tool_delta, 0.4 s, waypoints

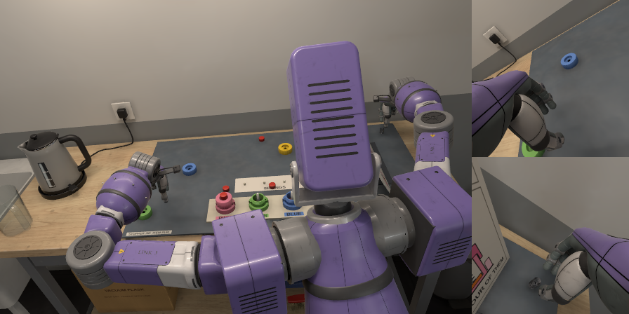R 487 786 1195, 1 100 0, 13 0 99, 24, tips 15 27 124, 24 66 126, 6 66 125, -10 40 66. L -327 757 861, 0 100 0, 23 0 -97, 40, tips 15 -20 124, 24 -75 125, 6 -75 125, -10 -40 66. Base. Camera 855, -7 59 80, 99 12 0

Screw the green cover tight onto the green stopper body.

R500500500500501500499t500499500m500500500r500500499 L417486528501499484504t500505500i500497500m500496500r500500500 B500500500
